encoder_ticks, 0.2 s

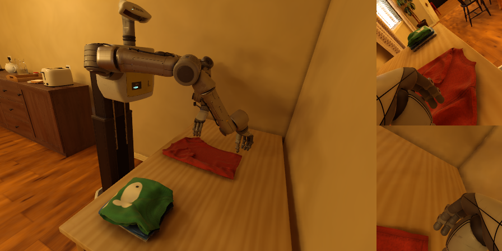R joints 98 3 -146 60 55 16 77, 708 152 830, 0 -1 -100, 42 91 -1, 43, tips 14 21 134, 25 80 136, 6 81 136, -11 81 131. L joints 62 77 -105 134 63 -19 -11, 409 216 826, 0 -3 -100, -10 100 -3, 50, tips 13 -17 134, 25 -84 135, 6 -84 135, -11 -85 131. Torso joints 743. Base. Camera 777 -768 1313, -37 84 -39, 90 43 8
3167,2083,384,2732,2672,2229,2926,43,14,21,134,25,80,136,6,81,136,-11,81,131,2756,2929,858,3575,2764,1836,1922,50,13,-17,134,25,-84,135,6,-84,135,-11,-85,131,743,0,0,2048

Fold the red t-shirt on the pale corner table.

3139,2073,393,2684,2594,2233,2994,43,14,21,134,25,80,136,6,81,136,-11,81,131,2764,2934,844,3569,2785,1846,1897,43,14,-21,134,25,-80,135,6,-79,135,-11,-80,131,742,0,0,2048
